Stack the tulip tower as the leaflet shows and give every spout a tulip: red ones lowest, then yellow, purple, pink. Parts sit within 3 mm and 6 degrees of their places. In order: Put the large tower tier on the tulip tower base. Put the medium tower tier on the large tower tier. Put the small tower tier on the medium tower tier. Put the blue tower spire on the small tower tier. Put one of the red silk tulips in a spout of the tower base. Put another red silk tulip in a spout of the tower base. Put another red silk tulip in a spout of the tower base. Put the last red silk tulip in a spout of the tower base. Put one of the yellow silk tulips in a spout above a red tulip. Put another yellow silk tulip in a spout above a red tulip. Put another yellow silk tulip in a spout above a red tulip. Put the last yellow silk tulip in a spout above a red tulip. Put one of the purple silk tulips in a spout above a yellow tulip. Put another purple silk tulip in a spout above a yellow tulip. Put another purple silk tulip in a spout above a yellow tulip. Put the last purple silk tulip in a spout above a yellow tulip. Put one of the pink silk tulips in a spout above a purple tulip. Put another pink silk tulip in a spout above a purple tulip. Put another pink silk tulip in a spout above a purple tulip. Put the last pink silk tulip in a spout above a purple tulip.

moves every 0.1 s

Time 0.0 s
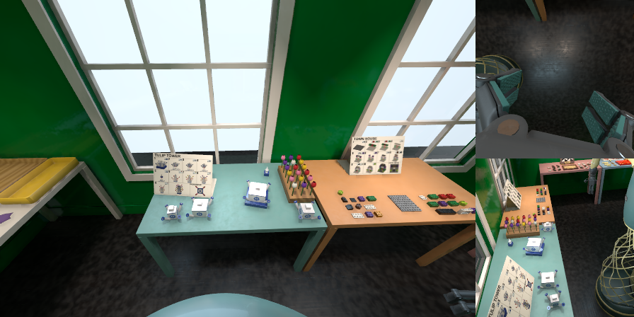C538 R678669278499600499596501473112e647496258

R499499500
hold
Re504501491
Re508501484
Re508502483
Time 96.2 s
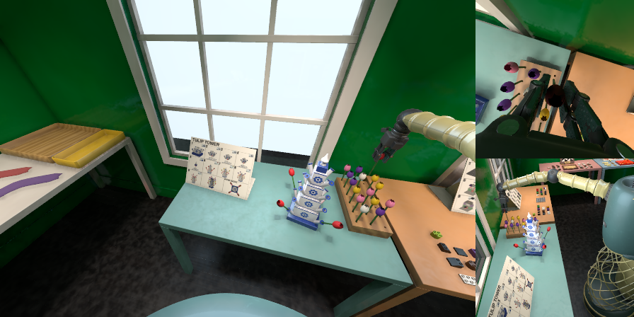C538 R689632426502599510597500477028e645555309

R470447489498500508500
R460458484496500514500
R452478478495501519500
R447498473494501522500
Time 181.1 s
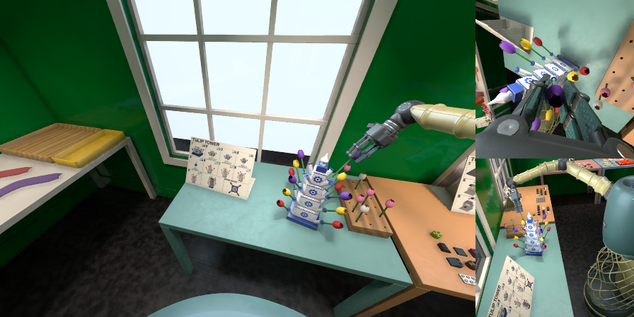C538 R629611396445584495581551470028e663541281

R493508497
R493508497
R494508497
R495506498
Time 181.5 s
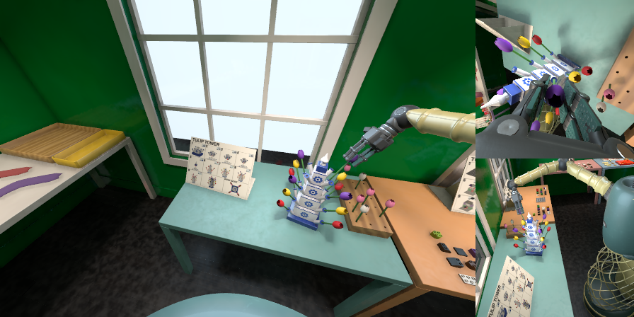C538 R627614395445584495581551470028e663541280

R497503499
hold
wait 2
R495505499
R491511498
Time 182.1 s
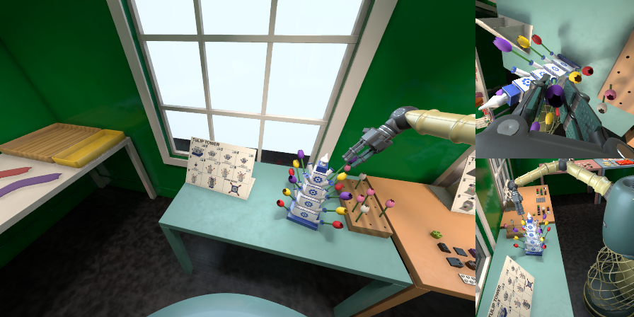C538 R626615395445584496581551470028e664542280

R489516496
R490515496
R491512497
R493509498
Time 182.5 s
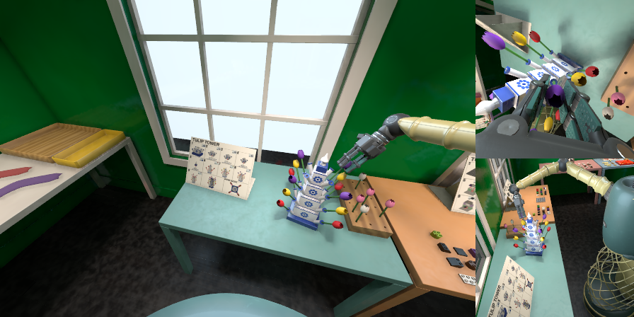C538 R622621393445584495581551470028e664543280

R496505499
hold
hold
R499500500500500500516
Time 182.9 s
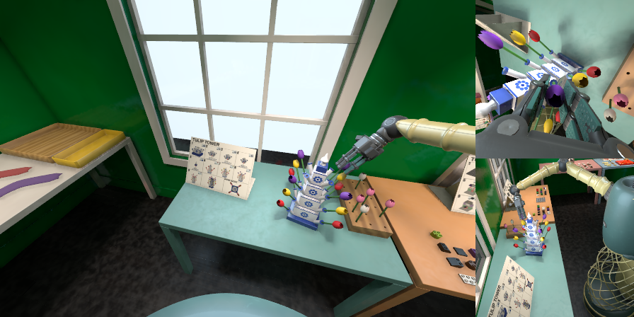C538 R621623393445584496581551470028e664543280

hold
hold
hold
R500498500
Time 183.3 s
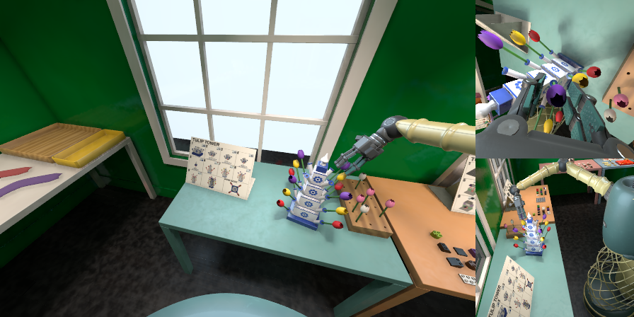C538 R621623393445584495581551470044e664544280

R505490501e502501497
R510483503
R512480504
R512482504
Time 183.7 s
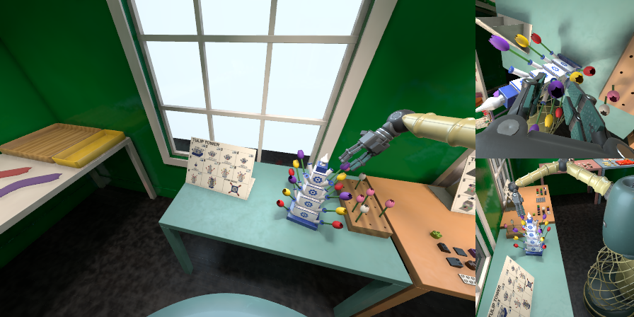C538 R625617394445584496581551470044e664543280

R515484500500500499500
R521487494501500496500
R530491487503500491500
R536498482504499486500e508488476
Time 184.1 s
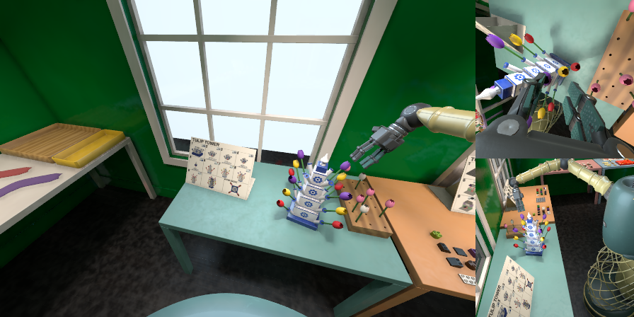C538 R636612391453588498585545472044e665539275

R535511478505499481500e509489473
R531525477505499479500e509491473
R521537479505499478500e506493478
R511544482505499479500e503493486
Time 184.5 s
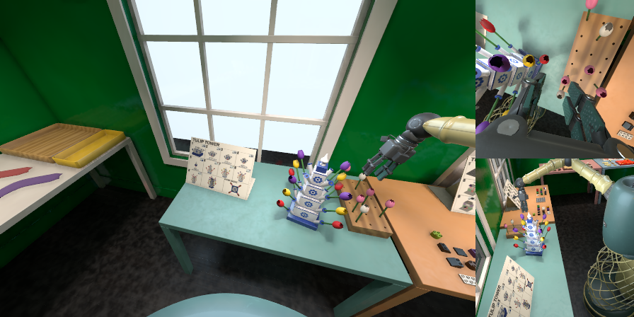C538 R648625382481598505595519475044e669536265

R503546486505499480500e500494494
R498542490504499483500
R497538493503500489500
R498533497502500494500
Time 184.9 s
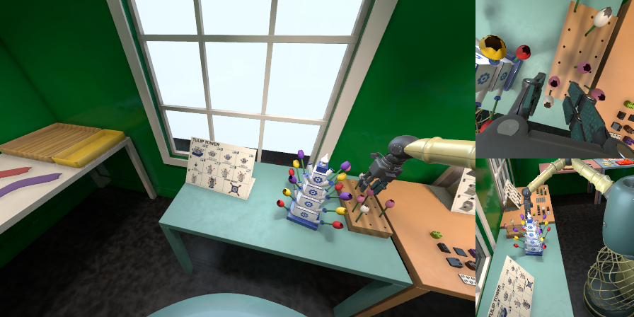C538 R648642378501599510597501477044e668534265

R499526499e499507509
R499517500e501508505
R499508500
R499502500
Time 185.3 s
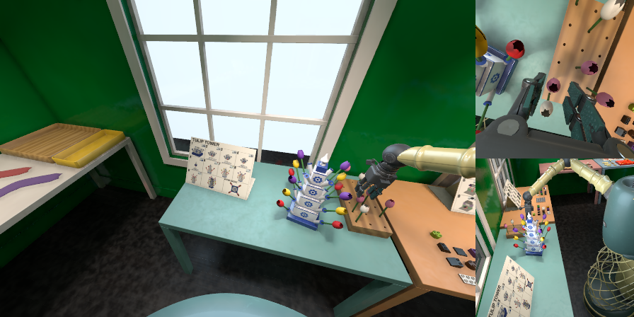C538 R648649378503599510597500477044e668536267

hold
hold
R499509500
R498518499
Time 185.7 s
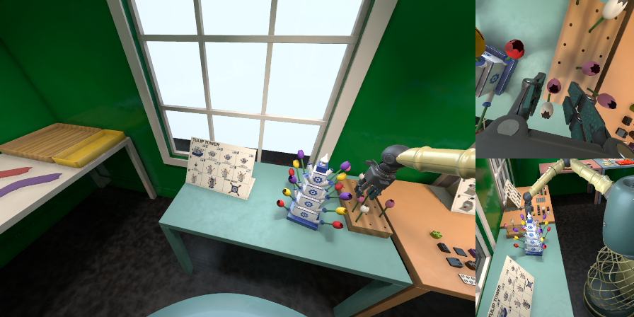C538 R648650378503599511597500477044e668537268

R499525499
R499526500e501513508
R500522500
R500515500
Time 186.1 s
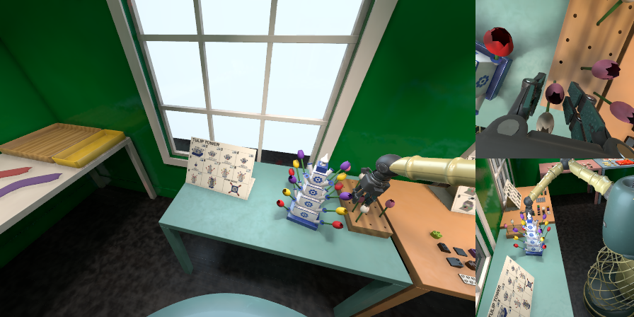C538 R648662378503599510597500477044e668541271

R499506500
hold
hold
R500500500500500500481
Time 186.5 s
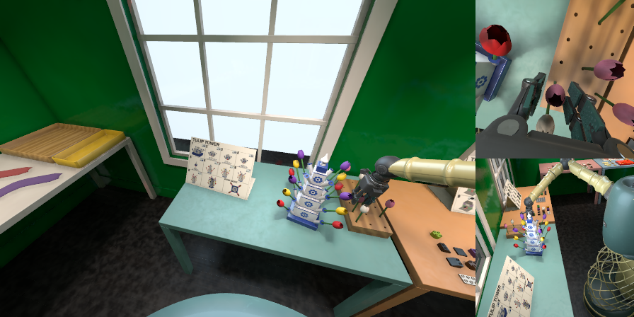C538 R648663378503599511597500477044e668542272

hold
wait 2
R499499500
hold
hold
